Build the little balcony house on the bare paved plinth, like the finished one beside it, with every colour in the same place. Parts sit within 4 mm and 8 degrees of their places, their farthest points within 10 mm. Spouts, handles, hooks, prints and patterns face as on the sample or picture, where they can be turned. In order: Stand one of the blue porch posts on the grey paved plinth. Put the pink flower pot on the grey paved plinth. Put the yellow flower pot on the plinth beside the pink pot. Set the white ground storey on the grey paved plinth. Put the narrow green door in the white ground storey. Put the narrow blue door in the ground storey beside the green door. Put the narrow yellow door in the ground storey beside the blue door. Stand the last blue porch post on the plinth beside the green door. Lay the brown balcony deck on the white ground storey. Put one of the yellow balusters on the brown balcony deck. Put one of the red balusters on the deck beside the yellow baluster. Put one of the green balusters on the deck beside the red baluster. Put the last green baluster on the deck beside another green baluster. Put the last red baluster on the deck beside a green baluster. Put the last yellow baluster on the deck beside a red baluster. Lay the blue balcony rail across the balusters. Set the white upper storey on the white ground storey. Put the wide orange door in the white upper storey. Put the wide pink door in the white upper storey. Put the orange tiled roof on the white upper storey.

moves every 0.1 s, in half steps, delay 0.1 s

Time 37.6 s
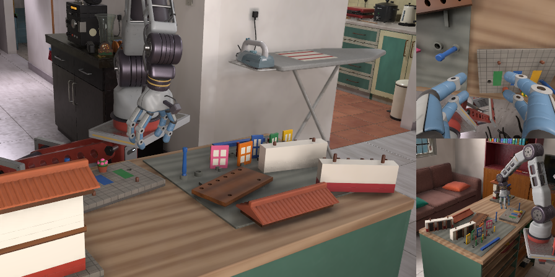C519 R471619577486598512432500427064t518460647i518540646m482540646r482460646e458494637

R610496502498482494500
R610496502498482494500
R611496504498482494500
R612496502498482496500
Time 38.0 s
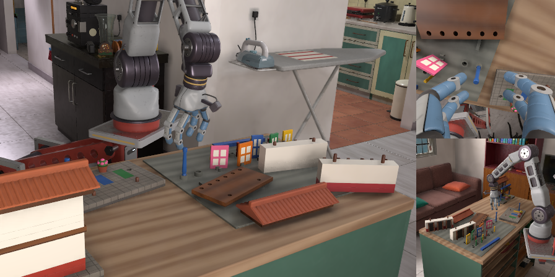C519 R494618577487599508443500418064t518460647i518540646m482540646r482460646e467496636

R610494502498482496500
R612496502498482496500
R613496504498480494500
R613496504500480494500
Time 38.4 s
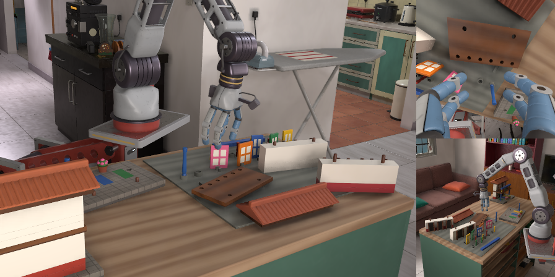C519 R518617577489599505454499411064t518460647i518540646m482540646r482460646e478500635

R610496502500482494500
R610496502500482494500
R610496502498482494500
R612496502498482496500
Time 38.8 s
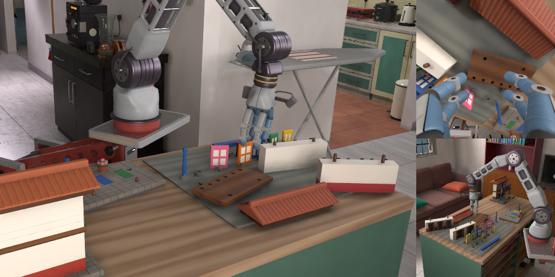C519 R541616578491600503467500406064t518460647i518540646m482540646r482460646e489506633

R612496502500480496500
R612496502500480494500
R610496502500482494500
R611496504500482494500
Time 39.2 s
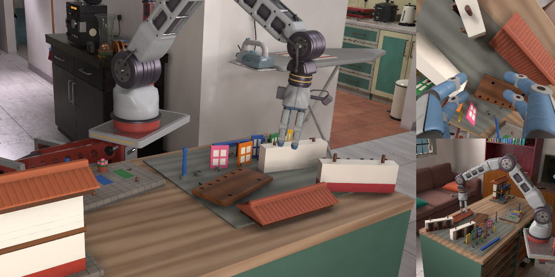C519 R564615578494600501480500402064t518460647i518540646m482540646r482460646e502515631

R610498502500482494500
R612500502498482494500
R612508502498482496500
R608512502500480496500
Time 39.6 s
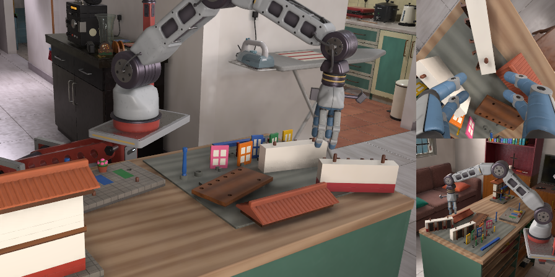C519 R588615579497600500493500400064t518460647i518540646m482540646r482460646e515529629

R594524501500484496500
R576530501500488496500
R550534500500492496500
R526534498
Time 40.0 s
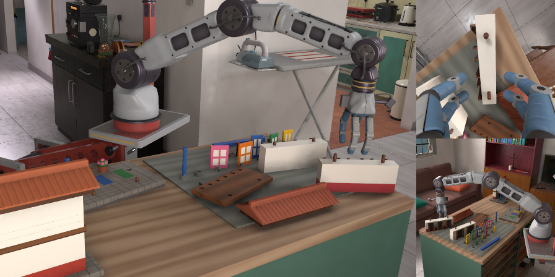C519 R606620579499600500504500400064t518460647i518540646m482540646r482460646e526547627

R508520499500498498500
hold
hold
hold
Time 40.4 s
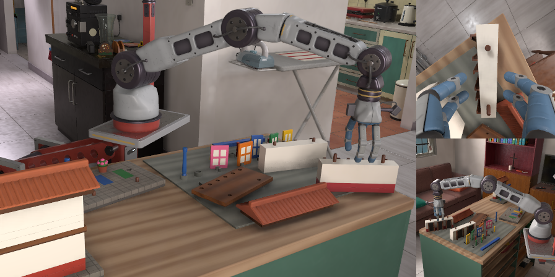C519 R608624579500600500505500400064t518460647i518540646m482540646r482460646e527549627

hold
hold
R500506500
R500514500
R500528500
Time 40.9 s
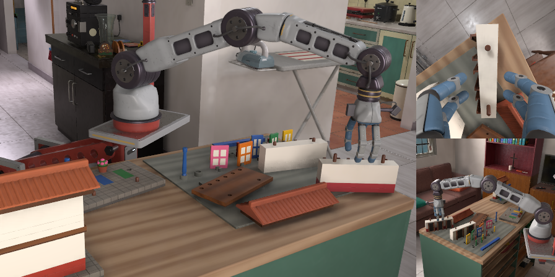C519 R608625579500600500505500400064t518460647i518540646m482540646r482460646e527549627

R500536498
R500540498
R500536500
R500524500
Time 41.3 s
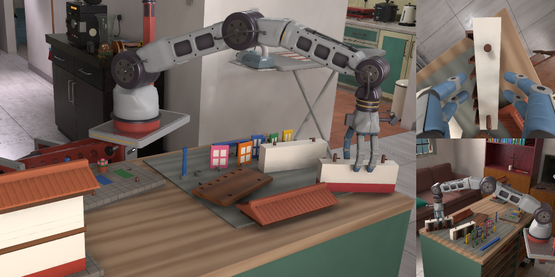C519 R608633579500600500505500400064t518460647i518540646m482540646r482460646e528551627

hold
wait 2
Rt500504500i500496500m500496500r500503500
Rt500505500i500495500m500495500r500505500
Rt500505500i500495500m500495500
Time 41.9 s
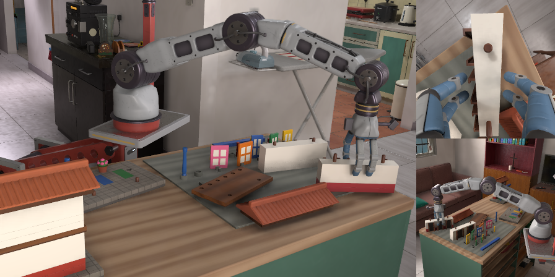C519 R608634579500600500505500400059t518463647i518538646m482538646r482462646e528551626

Rt500505500i500495500m500495500r500505500
Rt500505500i500495500m500495500r500505500
Rt500505500i500495500m500495500r500505500
Rt500500499i500495500m500495500r500505500
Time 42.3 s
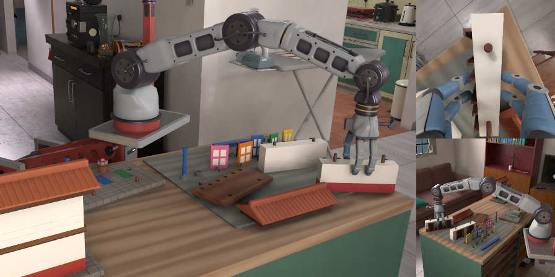C519 R608634579500600500505500400048t518468647i518532647m482532646r482468646e528551627

Rt500499500i500495500m500495500r500505500
Rt500505499i500495499m500495499r500505499
Rt500513498i500486497m500486497r500515497
Rt500519495i500477493m500477493r500525493
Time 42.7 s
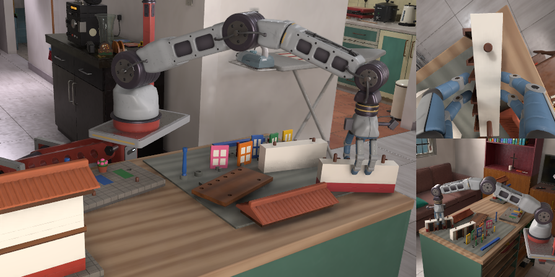C519 R608634579500600500505500400045t518469647i518530646m482530647r482469646e528551627

Rt500519495i500475492m500475492r500526492
Rm500474492
Rt500517495
Ri500474492
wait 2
R500484500
R496466500
R490442499
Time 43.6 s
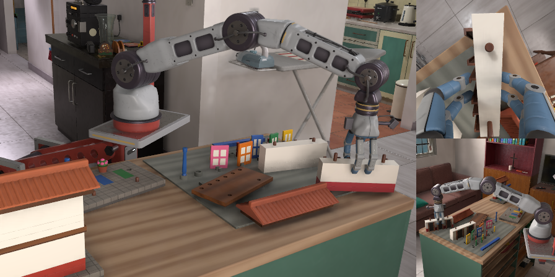C519 R608631579500600500505500400044t518470646i518530646m482530646r482470646e528550627

R478426498500498500500
R458418495500494498500
R435418493500492500500
R413432488500490500500
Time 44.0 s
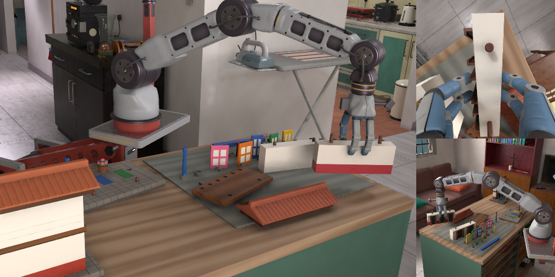C519 R601618578501600500508500400044t518470646i518530646m482530646r482470646e523541628

R401452487500488500500
R391468486500486500500
R391482486500486502500
R389490486500486502500
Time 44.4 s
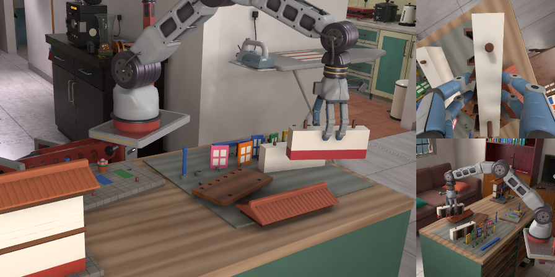C519 R578609575501600500518500402044t518470646i518530646m482530646r482470646e505518630

R389494486500486500500
R387494486500486500500
R387496486500486500500
R389496486500486502500
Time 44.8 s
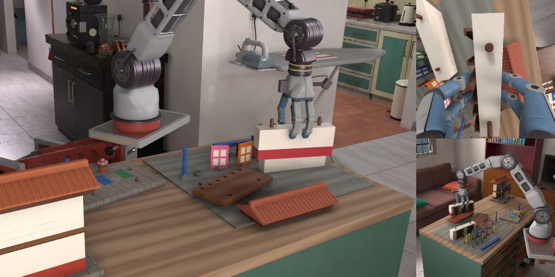C519 R557608573501600500526500404044t518470646i518530646m482530646r482470646e494510632

R389496486500486502500
R389496484500486502500
R387496484500486500500
R387496486500486500500
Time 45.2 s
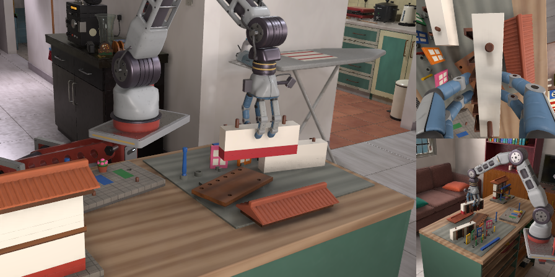C519 R531607569501600500537500407044t518470646i518530646m482530646r482470646e477500634

R387494486498486500500
R389494486500486502500
R389496486500486502500
R389498486500486502500
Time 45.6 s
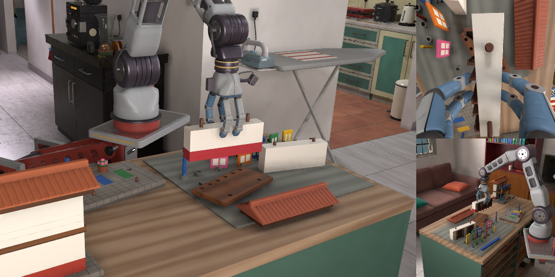C519 R508607566501600500547500412044t518470646i518530646m482530646r482470646e466496637

R387494486500486500500
R387496484500486500500
R387496486500486500500
R389498486500486502500
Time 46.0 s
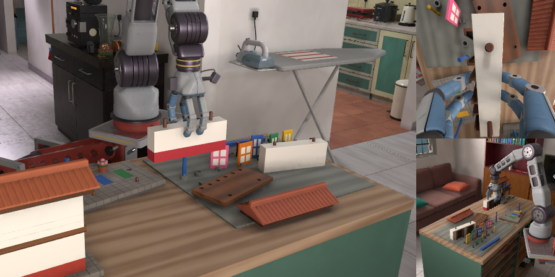C519 R484606563502600500556499417044t518470646i518530646m482530646r482470646e456493639

R389498486498486502500
R389506484498486502500
R389514486500486502500
R395532488500486502500
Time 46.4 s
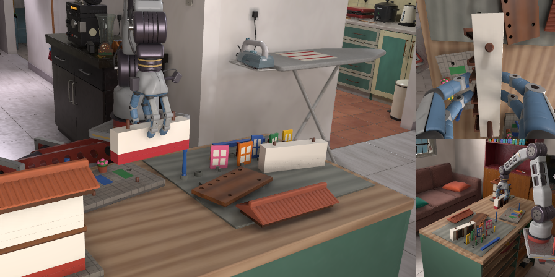C519 R461608560501600500564499423044t518470646i518530646m482530646r482470646e449493639

R407546489500488500500
R431560491500492500500
R453566493500494502500
R478558498
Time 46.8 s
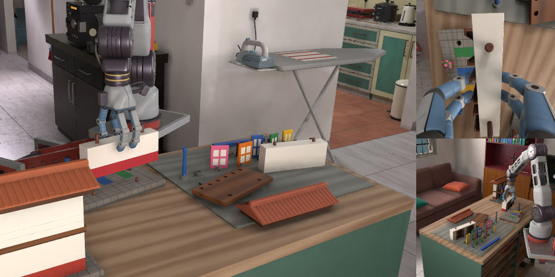C519 R445619558501600500569499428044t518470646i518530646m482530646r482470646e444496631

R492540499
R498518500
hold
hold
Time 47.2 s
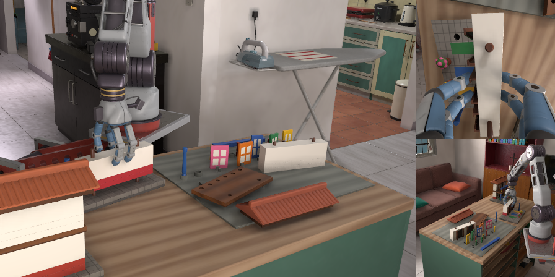C519 R444625558501600500569500428044t518470646i518530646m482530646r482470646e444497628

R500498500
hold
R500502500
R502506500
R502508500
R500508500
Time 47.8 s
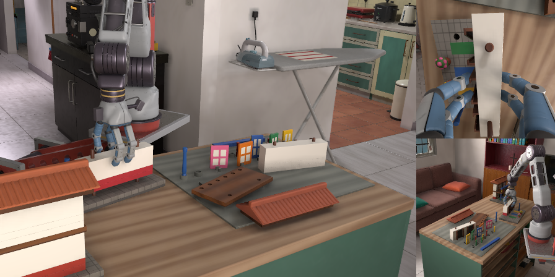C519 R444626558501600500569500428044t518470646i518530646m482530646r482470646e444498627

R500510500
R500510500
R500510500
R500510500
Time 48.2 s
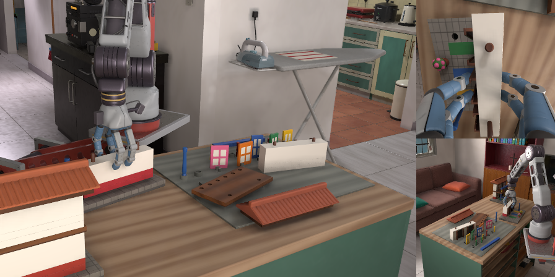C519 R444628558501600500569500428044t518470646i518530646m482530646r482470646e444498625

R500510500
R500508500
R500504500
hold
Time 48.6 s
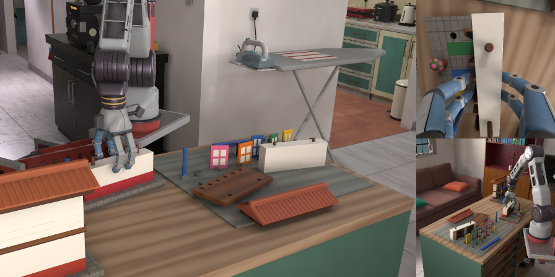C519 R444630558501600500569500428044t518470646i518530646m482530646r482470646e444499624

hold
Rt500509498i500487497m500487497r500513497
Rt500499500i500499500m500499500r500501500
Ri500501500m500501500r500499500
R500500500
Rt500500499i500501500m500501500r500500499
Rt500499500i500501500m500501500r500499500
Rt500496500i500505500m500505500r500496500
R500498500t500492500i500508500m500507500r500492500
R500492500t500494500i500506500r500494500
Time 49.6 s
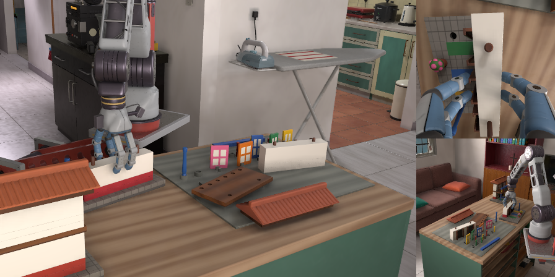C519 R444630558501600500569500428050t518466646i518533647m482533647r482467646e444499624

R500482500t500497500
R500472500
R500468500
R500476500
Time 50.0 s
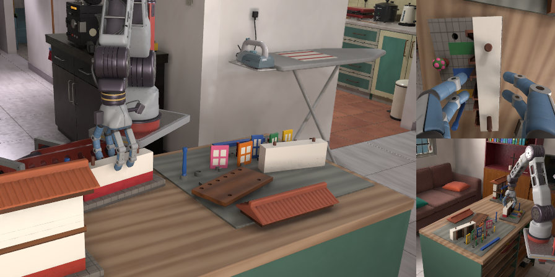C519 R444626558501600500569500428062t518461646i518538646m482539647r482461646e444497628

hold
hold
hold
R504486502t500503500i500497500m500497500r500503500
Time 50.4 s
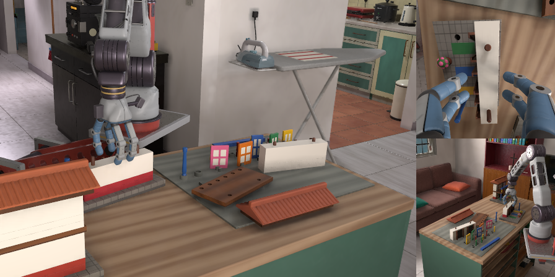C519 R444624558501600500569500428062t518461646i518538646m482539647r482461646e444497629

R511470507t500507500i500493500m500493500r500507500
R532460522t500510500i500490500m500490500r500510500
R553460536t500511500i500488500m500488500r500511500
R574466551t500511500i500488500m500488500r500512500
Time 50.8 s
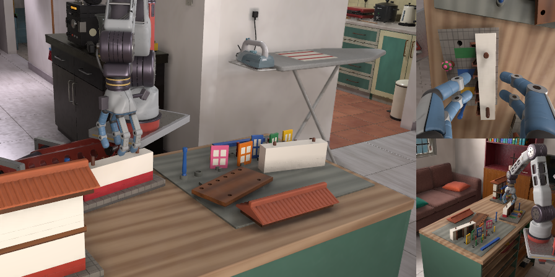C519 R450617562500600500569500428043t518471646i518529647m482530647r482470646e446494636

R586476558t500511500i500489500m500488500r500512500
R593488564t500502499i500496499m500496499r500504499
R593494564t500508498i500488497m500488497r500511497
R593498564t500502500i500498500m500498500r500501500
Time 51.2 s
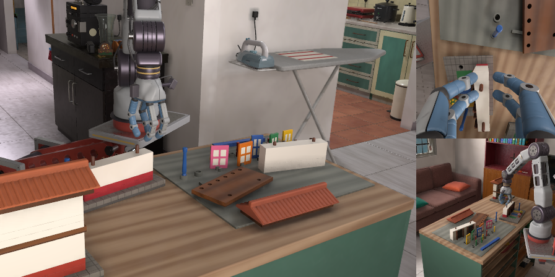C519 R466613573500600500569500428026t518479646i518520646m482520646r482479646e450491644

R595502563500498498500t500502501i500499501m500499501r500502501
R595502563t500501500i500497500m500497500r500503500
R593502564t500508497i500487495m500487495r500513496
R593502562t500500501i500499500m500499500r500500501
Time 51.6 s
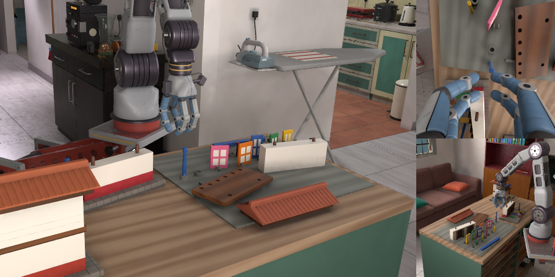C519 R488613588500600499570499429012t518484645i518513645m482513645r482486645e455489653

R595502563502500500500i500505502m500505502r500496502
R595502563t500496502
R593502564
R593502562
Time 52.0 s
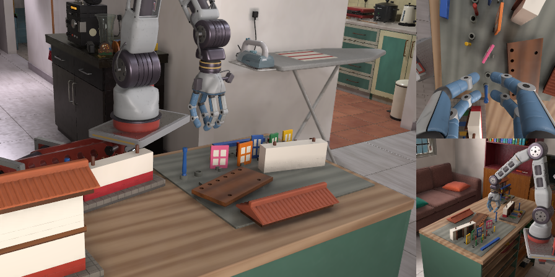C519 R508614601500600500570500428019t518482647i518517647m482517647r482483647e460489656

R595502561m500501500
R595502561
R595502563
R595502561
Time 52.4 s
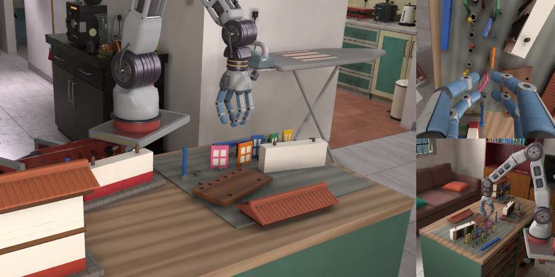C519 R527614614500600499570500429019t518482647i518517647m482518647r482483647e468491658

R593506562
R593512562
R591516562
R582526554500498500500
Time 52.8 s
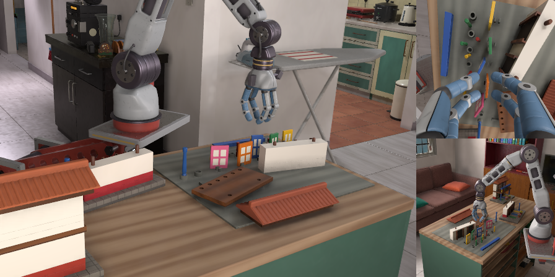C519 R547617627500600500570500429019t518482647i518517647m482518647r482483647e480494659

R569534545
R546538529
R523534514502500498500
R508522503
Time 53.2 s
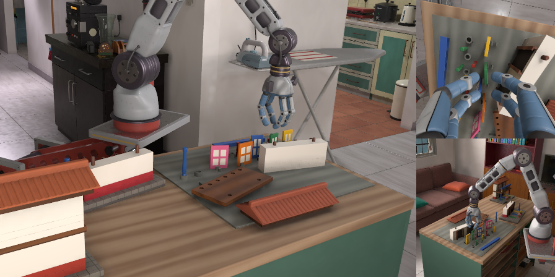C519 R557624634499600500570500429019t518482647i518517647m482518647r482483647e490498659

hold
R498500500
hold
hold
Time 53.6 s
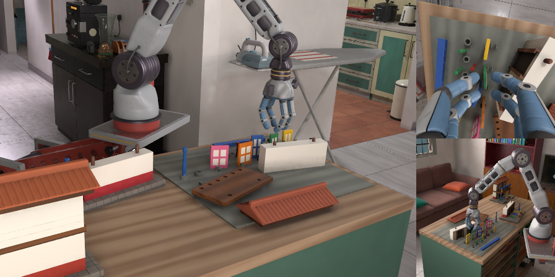C519 R557625634500600500570500429019t518482647i518517647m482518647r482483647e490499659

hold
R500506498
R498512498
R498520498
R500522500
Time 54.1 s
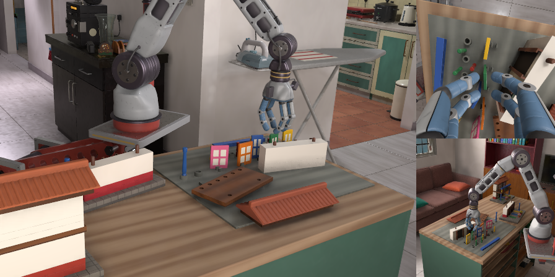C519 R557627634500600500570500429019t518482647i518517647m482518647r482483647e492499658

R500526500
R500524500
R500516500
hold
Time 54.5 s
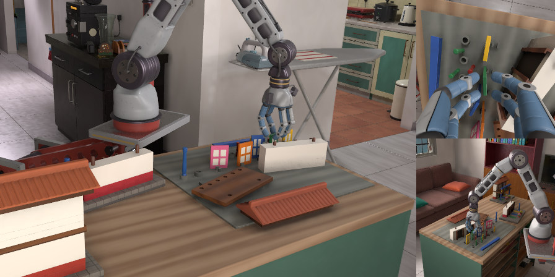C519 R557632634500600500570500429019t518482647i518517647m482518647r482483647e494501657

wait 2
Rt500504500i500496500m500496500r500504500
Rt500505500i500495500m500495500r500505500
Rt500505500i500495500m500495500r500505500
Rt500505500i500495500m500495500r500505500
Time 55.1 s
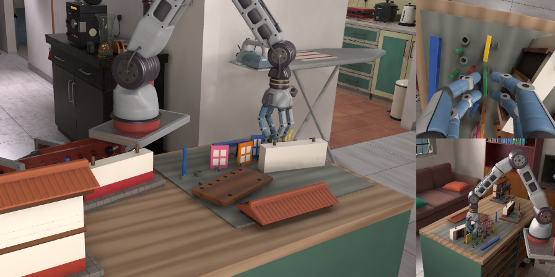C519 R557632634500600500571500429012t518486647i518514647m482514647r482486647e494501657

Rt500505500i500495500m500495500r500505500
Rt500505500i500494500m500495500r500505500
Rt500501500i500499500m500494500r500506500
Rt500503499i500495498m500495498r500505498
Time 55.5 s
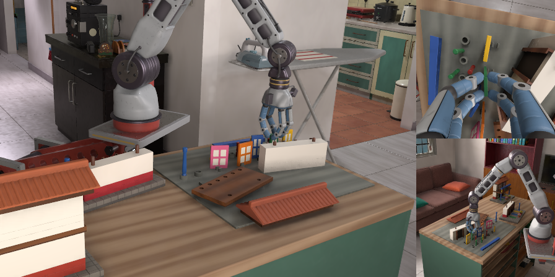C519 R557631634500600500571500429004t518490647i518510648m482510648r482490648e494501657

Rt500506497i500490495m500491495r500509495
Rt500510495i500485493m500486493r500514493
hold
Rm500487494r500513494
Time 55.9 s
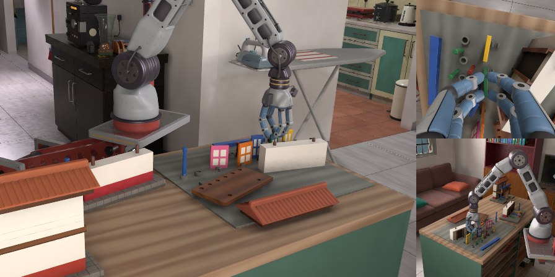C519 R557632634500600500571500429002t518491646i518509647m482509647r482491647e494501657

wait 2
R500486500
R500468500
R500446500
R498432500
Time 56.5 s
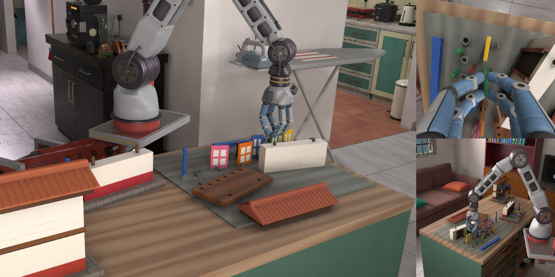C519 R557627634500600500571500429002t518491646i518509647m482509646r482491647e491499658

R494426498
R487432493
R464442479
R441450464
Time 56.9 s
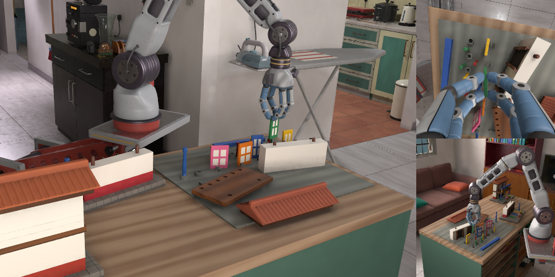C519 R555613633500600500571500429002t518491646i518509647m482509646r482491646e481494661

R420460454
R412470448500502500500
R406480445
R406486445
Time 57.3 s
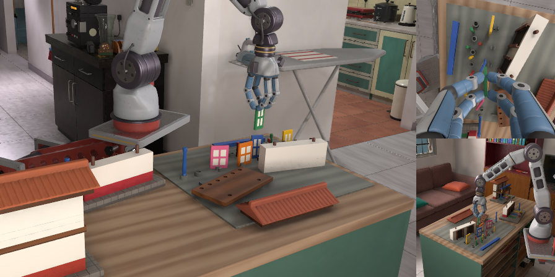C519 R539605623501600500570500428002t518491646i518509647m482509646r482491646e467490662

R404488445
R404488445
R406490445
R406490443498502502500
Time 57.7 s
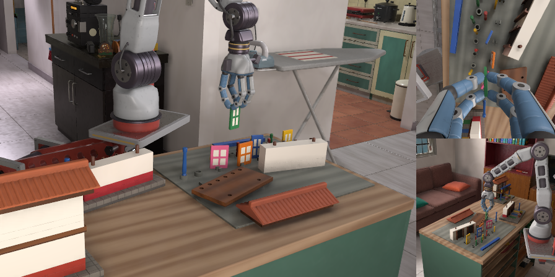C519 R519602612501600501570500428002t518491646i518509647m482509646r482491646e456488663

R407490438
R409490436
R409492436
R407490440
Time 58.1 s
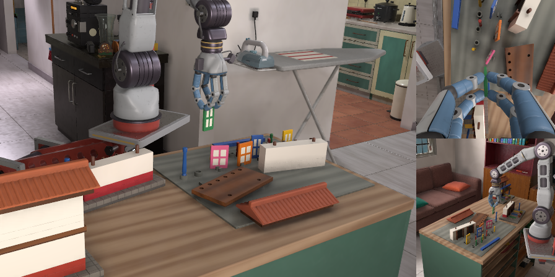C519 R499600599501600500569500428002t518491646i518509647m482509646r482491646e451487664

R406490445500502500500
R404490447
R402492449
R402496451498500502500
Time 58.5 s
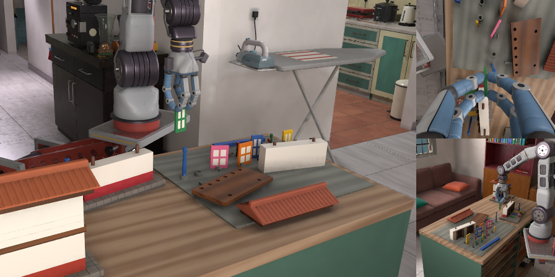C519 R482599589501600501569500427002t518491646i518509647m482509646r482491646e449487663

R404502449
R410510448
R424520453
R441528464
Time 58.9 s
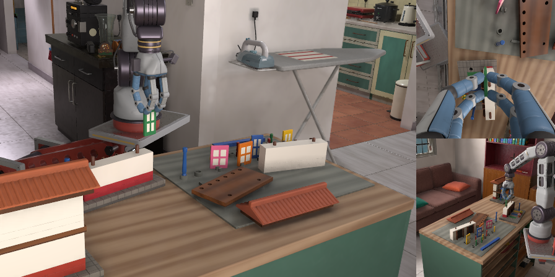C519 R460599577501600500569499427002t518491646i518509647m482509646r482491646e446488656

R464530479
R483528489
R496518496
hold
